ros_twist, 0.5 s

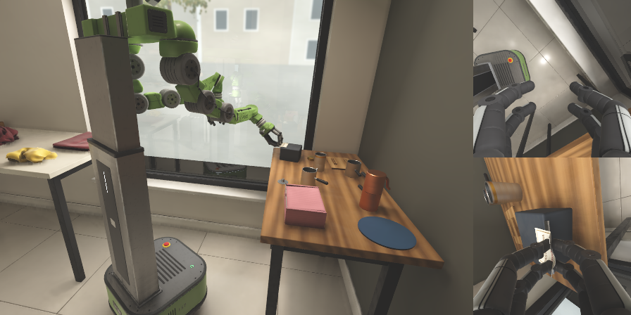R 724 -269 884, 31 -66 -68, -17 67 -72, 0, tips 19 -7 146, 18 5 146, -18 6 146, -18 -5 146. L 543 80 979, 0 0 -100, 98 -20 0, 50, tips 18 33 147, 18 -34 147, -18 -33 147, -18 33 147. Base. Camera -487 -991 1308, 70 62 -35, 67 -75 3

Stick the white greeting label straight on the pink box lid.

right_twist: {linear: {x: 0.000, y: -0.005, z: 0.066}, angular: {x: 0.00, y: 0.00, z: 0.00}}
right_gripper: {position: 0.000}
right_thumb: {thumb_x: 0.000, thumb_y: 0.000, thumb_z: 0.000}
right_index: {index_x: 0.000, index_y: 0.000, index_z: 0.000}
right_middle: {middle_x: 0.000, middle_y: -0.005, middle_z: -0.001}
right_ring: {ring_x: 0.000, ring_y: -0.005, ring_z: 0.003}
left_twist: {linear: {x: 0.000, y: -0.002, z: 0.000}, angular: {x: 0.00, y: 0.00, z: 0.00}}
left_gripper: {position: 0.050}
left_thumb: {thumb_x: 0.000, thumb_y: 0.000, thumb_z: 0.000}
left_index: {index_x: 0.000, index_y: 0.000, index_z: 0.000}
left_middle: {middle_x: 0.000, middle_y: 0.000, middle_z: 0.000}
left_ring: {ring_x: 0.000, ring_y: 0.000, ring_z: 0.000}
cmd_vel: {linear: {x: 0.000, y: 0.000}, angular: {z: -0.002}}
